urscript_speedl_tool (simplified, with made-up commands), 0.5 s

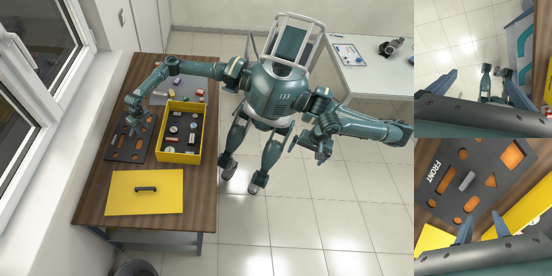R -303 991 743, 0 100 0, 66 0 75, 41. L 423 784 475, 0 100 0, -88 0 47, 110. Base. Camera 1107, 3 82 57, 100 -4 0

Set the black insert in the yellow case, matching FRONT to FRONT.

right: speedl(in_tool([0.061, -0.023, 0.014, -0.01, 0.01, 0.72]), a=5)
right: rq_move(161)
left: speedl(in_tool([0.000, 0.000, 0.000, 0.00, 0.00, 0.00]), a=5)
left: rq_move(0)
set_base([0.000, 0.000, 0.000])
